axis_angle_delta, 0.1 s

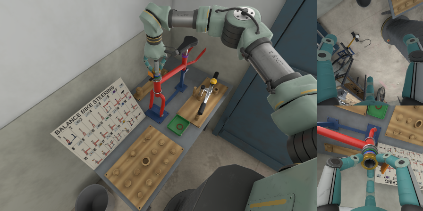R 589 -402 370, 0 0 -100, 33 94 0, 30, tips 0 -24 145, 20 11 146, -19 13 146. L 409 349 594, 0 0 -100, 0 -100 0, 142, tips 0 82 147, 71 -41 147, -71 -41 147. Base. Camera 246 47 897, 34 -45 -82, -82 -57 -3

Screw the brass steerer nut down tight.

right position: 0.0 -0.1 0.1; rotation: -0.02 0.02 -1.00 0.2; gripper: 3.2; thumb: 0.0 -0.2 0.0; index: 0.2 0.1 0.0; middle: -0.1 0.1 0.0
left position: 0.0 0.0 0.0; rotation: 0.63 -0.77 -0.04 0.1
base: 0.0 0.0 0.0
